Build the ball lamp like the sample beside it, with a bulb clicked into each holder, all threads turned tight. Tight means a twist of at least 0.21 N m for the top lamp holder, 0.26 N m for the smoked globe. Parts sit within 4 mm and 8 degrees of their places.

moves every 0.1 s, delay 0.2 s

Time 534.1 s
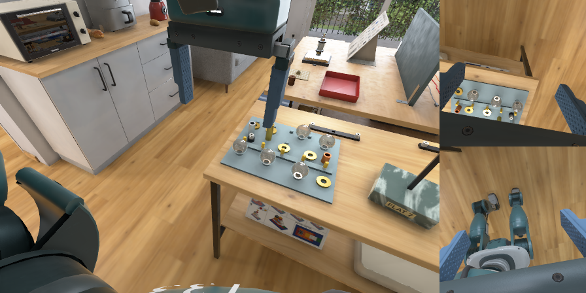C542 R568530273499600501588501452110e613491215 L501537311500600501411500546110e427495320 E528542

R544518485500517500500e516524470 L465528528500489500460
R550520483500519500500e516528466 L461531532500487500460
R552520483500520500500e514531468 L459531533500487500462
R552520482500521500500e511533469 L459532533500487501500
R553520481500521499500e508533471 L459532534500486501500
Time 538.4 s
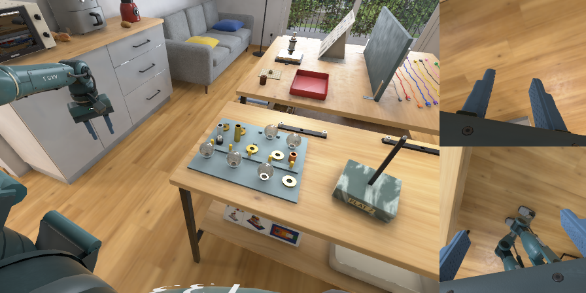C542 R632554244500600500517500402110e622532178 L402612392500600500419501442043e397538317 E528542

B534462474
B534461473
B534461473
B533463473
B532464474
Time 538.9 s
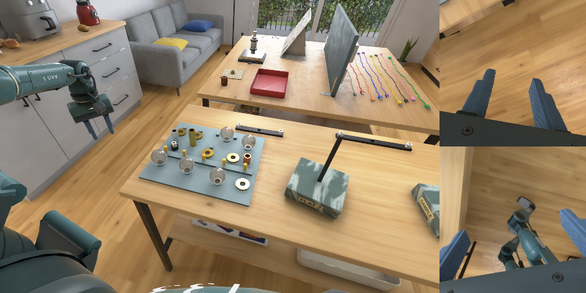C542 R632554244500600500517500402110e621532178 L402612392500600500419500442043e396538317 E528542

B531466476
B529468478
B526471480
B523474482
B520478484
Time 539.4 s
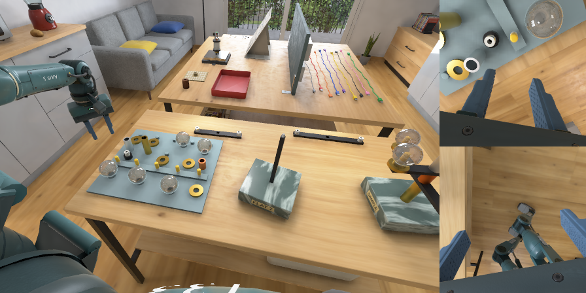C542 R632554244500600500517500402110e622532177 L402612392500600500419500442043e397538317 E528542

B516482487
B512486490
B508491494
B504496497
hold
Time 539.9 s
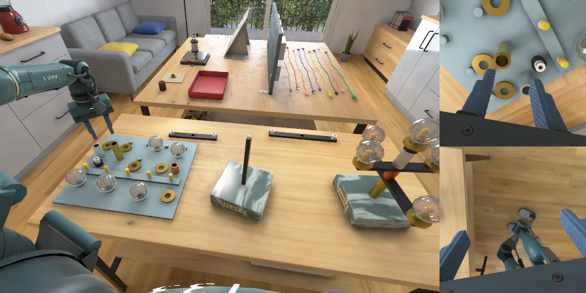C542 R632554244500600500517500402110e623532177 L402612392500600500419500442043e399538318 E528542

hold
hold
hold
L504508501
L508518502
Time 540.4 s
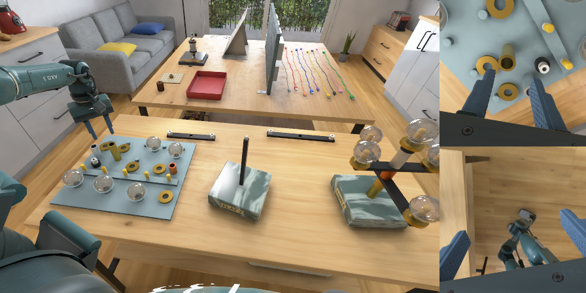C542 R632554244500600500517500402110e624532177 L402612392500600500419501442043e400538319 E528542

L507526502
L503529501
L501525500
L500519500
L500510500
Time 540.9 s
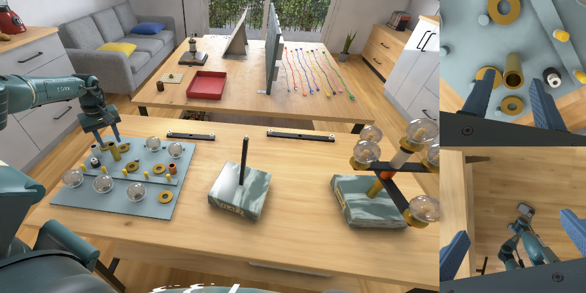C542 R632554244500600500517500402110e624532177 L404624392500600500419500442043e403541322 E528542

hold
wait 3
L499500499
hold
hold
hold
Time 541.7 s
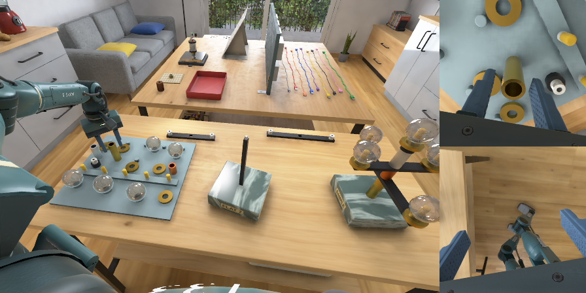C542 R632554244500600500517500402110e624532177 L404627392500600500419501442043e405544322 E528542

L500500500500500500479
hold
hold
hold
hold
hold
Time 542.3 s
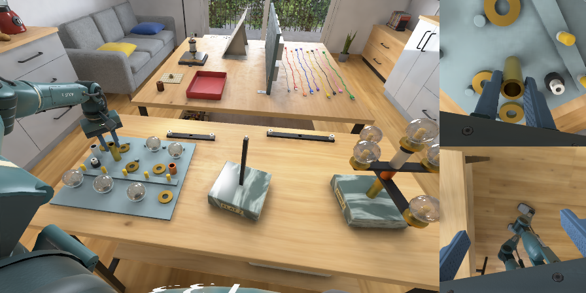C542 R632554244500600500517500402110e624532177 L404627392500600500419501442025e405544322 E528542

L500495500500500500495
L500484500
L509472498500503500500
L522463493499507500500
L535460489499510500500
L543462486500512500500
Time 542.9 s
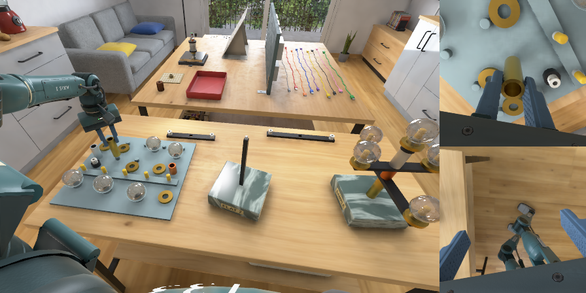C542 R632554244500600500517500402110e624532177 L407619391500600500417500445025e402541321 E528542

L548464485500513500500
L550466484500512499500e499488498
L551468484499512499500
L552470483499512500500
L554473483500512500500
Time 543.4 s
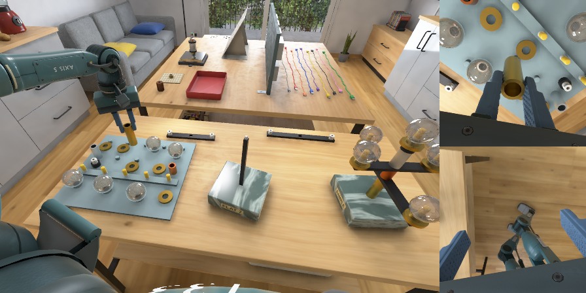C542 R632554244500600500517500402110e624532177 L431599384500600500407500464025e397534316 E528542

L554474484500513499500
L554476483499513499500
L555477483499512500500e523485515
L555478483500512500500e526483515
L556478483500512500500e530483515
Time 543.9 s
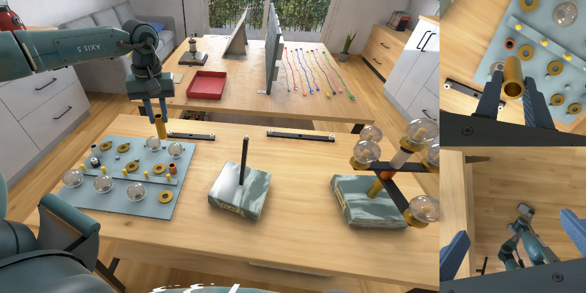C542 R632554244500600500517500402110e624532177 L460585374500600500401500487025e404528321 E528542

L555478483500512500500e533485515
L555478484500512499500e535484513
L553478483500512499500
L552477484500512500500
L546480486500510500500
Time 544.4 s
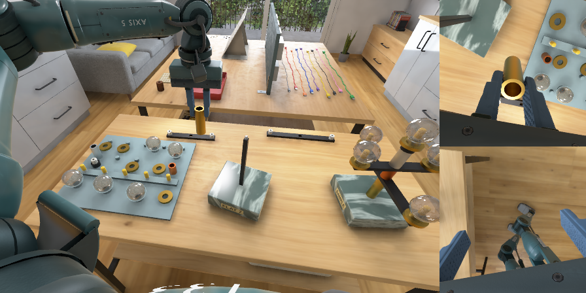C542 R632554244500600500517500402110e624532177 L490573365500600500400500510025e421519329 E528542

L536484489500508499500
L522490493500505499500
L510495497
hold
L499500500500500500500
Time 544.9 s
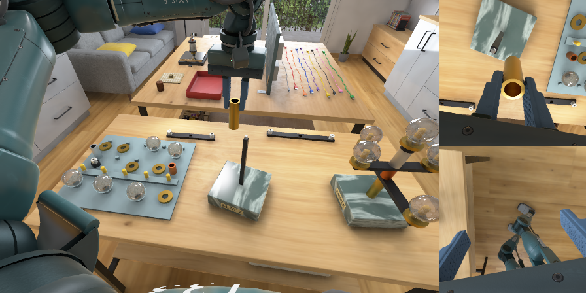C542 R632554244500600500517500402110e624532177 L509565359500600500403500524025e438514333 E528542

L499500500
hold
L502500499
L511502495
L520505490e517497502
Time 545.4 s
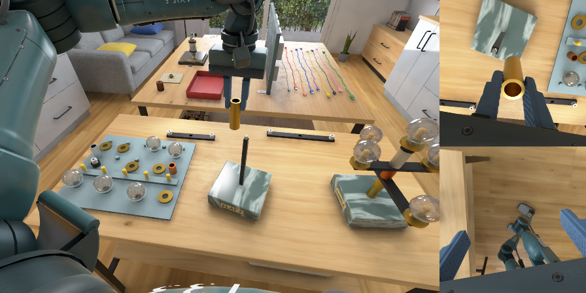C542 R632554244500600500517500402110e624532177 L509565359500600500403500524025e438514333 E528542

L519511491e515499502
L511515494
L504511497
L501503500
hold
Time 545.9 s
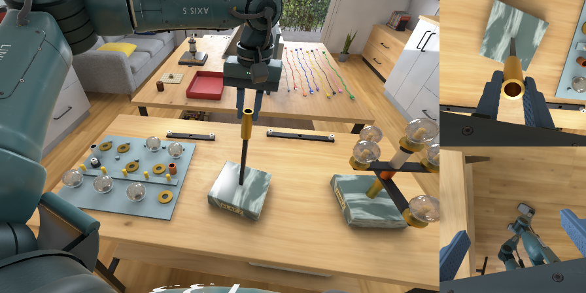C542 R632554244500600500517500402110e624532177 L516570355500600500403500525025e444514334 E528542

hold
L500500500
L500502500
L500504499
L500505499
L500505500
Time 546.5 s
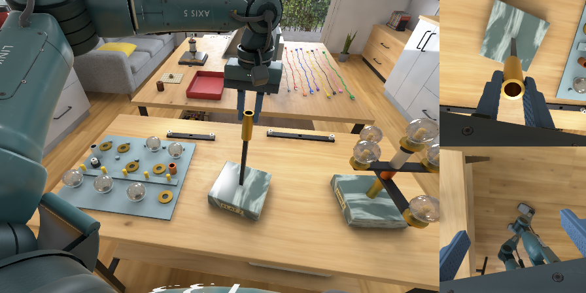C542 R632554244500600500517500402110e624532177 L517571355500600500403500525025e444515334 E528542

hold
hold
hold
L499512500500500500508
L499524500
